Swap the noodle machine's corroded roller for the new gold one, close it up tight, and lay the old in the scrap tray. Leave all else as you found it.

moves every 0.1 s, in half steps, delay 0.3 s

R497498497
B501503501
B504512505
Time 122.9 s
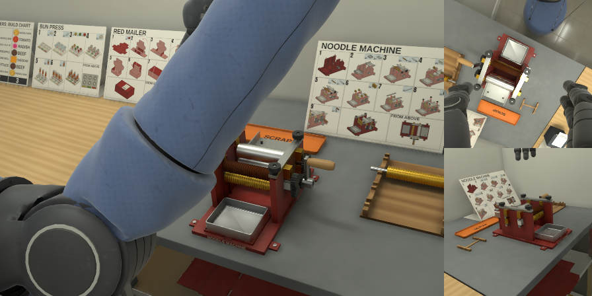C531 R488590477500600499401500514152t500408677i515590678m485590678e544490383

R494496500 B509523510
B513534515
B516544519
B518552523
B520558525
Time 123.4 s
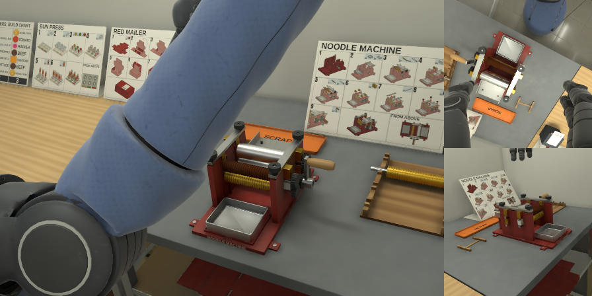C531 R482590480500600500401500512152t500408677i515590678m485590678e539489389

B522561527
B522562527
B521561527
B520557525
B519550522
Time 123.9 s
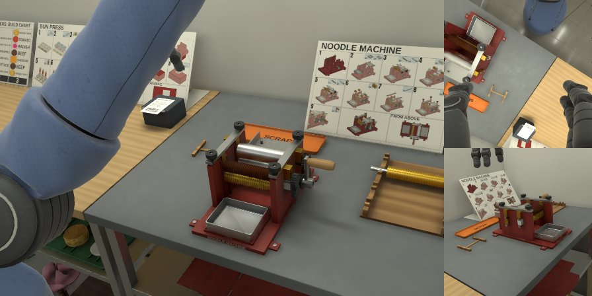C531 R437589504500600500400500503152t500408677i515590678m485590678e507489414

B516542519
B512533515
B507521509
B503509504
hold
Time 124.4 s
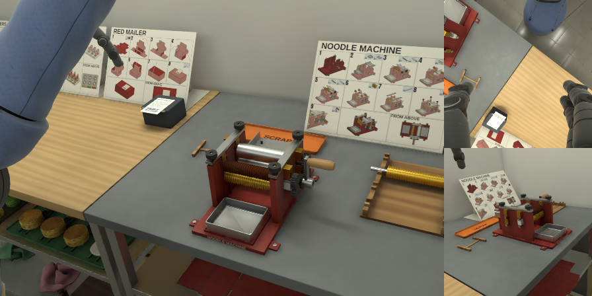C531 R398590520501600499400501495152t500408677i515590678m485590678e474490437

hold
hold
hold
hold
hold
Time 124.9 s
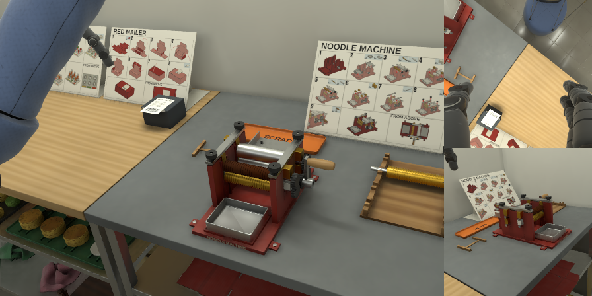C531 R394590521500600500400500494152t500408677i515590678m485590678e468490441

hold
hold
hold
hold
R516486496500512500500t500508500i500492500m500492500e505492479
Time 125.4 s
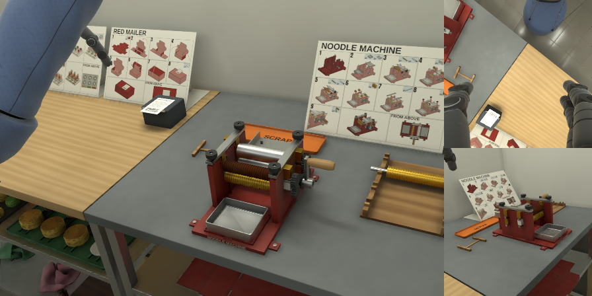C531 R393590522500600499400500494152t500408677i515590678m485590678e467490441

R544478493500526500500t500512500i500488500m500488500e511486457
R581482489501542502500t500511500i500489500m500489500e528494440
R608498486500554500500t500509499i500490499m500490499e538502436
R624510487502560499500t500507500i500489500m500489500e533500432
R627518488500562497500t500506500i500489500m500489500e536510440
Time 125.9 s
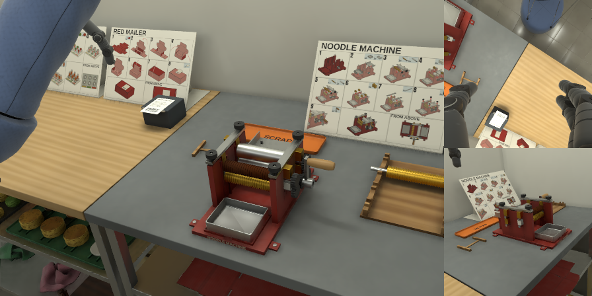C531 R397588521500600499400500503144t500415677i515583679m485583679e468488437

R625524489499564498500t500506500i500488500m500488500e532510445
R625528489499564498500t500507500i500489500m500489500e532516452
R624530487500564497500t500507500i500489500m500489500e523508456
R626532486500564497500t500508500i500488500m500488500e526514461
R626534486500562497500t500508500i500488500m500488500e527518469
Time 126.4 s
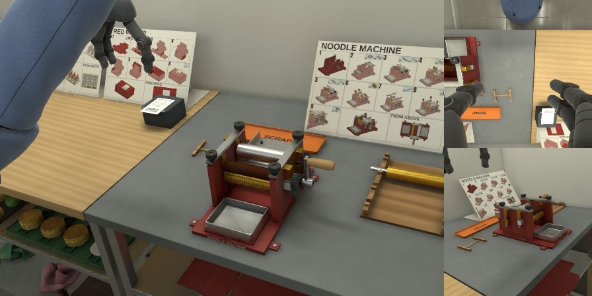C531 R429591519499600500416499554116t500427677i515566678m485566678e478489419

R624538487499562496500t500509500i500488500m500488500e520516476
R622540489499564496500t500509500i500488500m500488500e526526481
R619542488500564497500t500510500i500488500m500488500e538542485
R617550488500562497500t500509500i500488500m500488500e526528491
R609552488499558496500t500511500i500489500m500489500e516520498
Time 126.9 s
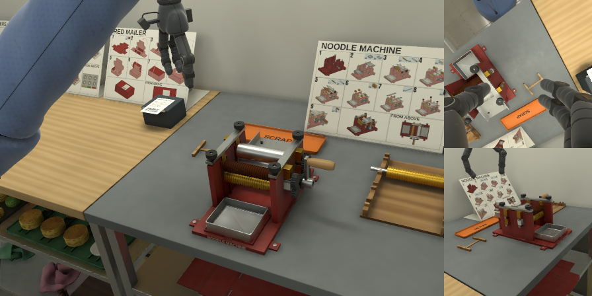C531 R463601516498600500459500591087t500439677i515549678m485549678e485493409

R586550490499552496500t500511500i500494500m500494500e522530504
R561550493500542497500t500512500i500496500m500496500e531542505
R534544495500524497500t500512500
R512534496500510497500t500503499i500496499m500496499
R498516497t500512496i500489497m500489497
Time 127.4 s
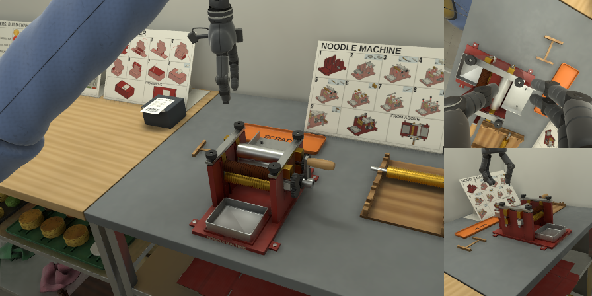C531 R493616513499600499516501599053t500456677i515532678m485532678e492501406

Rt500503499i500498499m500498499
Rt500512498i500494499m500494499
Rt500499502i500506502m500506502
hold
hold
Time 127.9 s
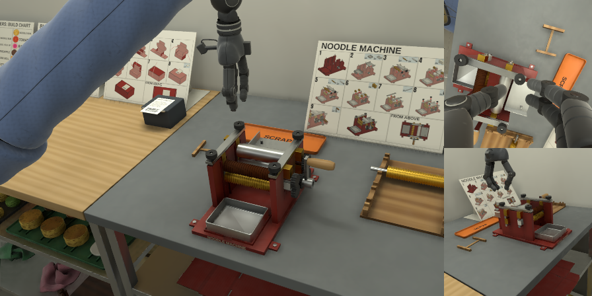C531 R497622513500600499524501597034t500469675i515525677m485525677e495506406

hold
R495494496i500501500m500501500
hold
hold
hold
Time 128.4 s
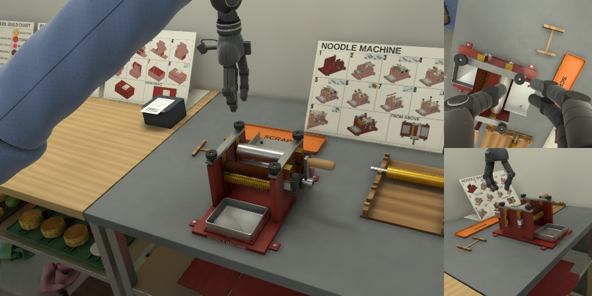C531 R497622513500600499524501597039t500468677i515530678m485530678e495506406

R499510498500520500500t500501500i500499500m500499500
R497526500500542500500t500504499i500496499m500496499
R498542501500562500500t500501500i500499500m500499500
R500550500500572500500t500505499i500496499m500496499
R497550500500566500500t500499500i500500501m500500501
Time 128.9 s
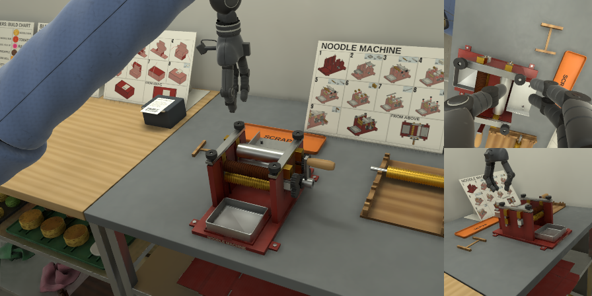C531 R496623513500600499533501594039t500469677i515530678m485530678e496507406

R497544500502550499500t500503500i500496500m500496500e521542509
R496536498502528499500t500509500i500490500m500490500
R495528496t500507498i500494498m500494498
R498516497500502500500t500501500i500497500m500498500
Rt500501500i500499500m500499500
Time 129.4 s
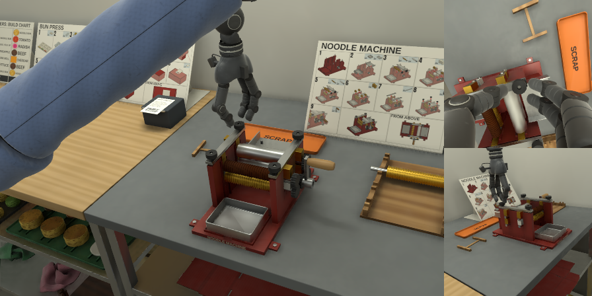C531 R497635514500600499575501566033t500471676i515527678m485527678e503519408

Rt500512496i500490497m500490497
Rt500521492i500483494m500483494
Rt500521491i500483493m500482493
Rt500519492i500484494m500484494
Rt500519492
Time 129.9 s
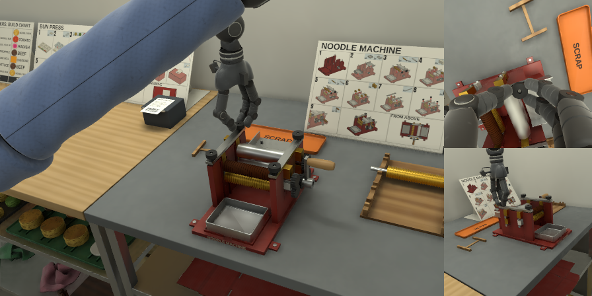C531 R497640514500600500578500562017t500480675i515520677m485520677e504521409

hold
hold
R498494497
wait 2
R498494497502472499500
R498494497502442499500
R499494496500418500500
R499494496500406500500t500522490i500481493m500482493e479468512
R499494496500400500500t500525488i500479492m500480492
R499494496502398499500t500522490i500482493m500482493
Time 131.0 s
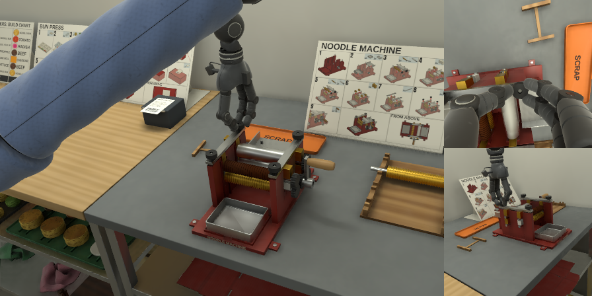C531 R497640513500600500559500581015t500481675i515519677m485519677e503520408

R499494496502398499500t500524489i500480492m500480492
R498494497502398499500t500524488m500479491e474466516
R498494497500398500500m500479492
R498494497500398500500t500523489m500480492
R498494497500398500500
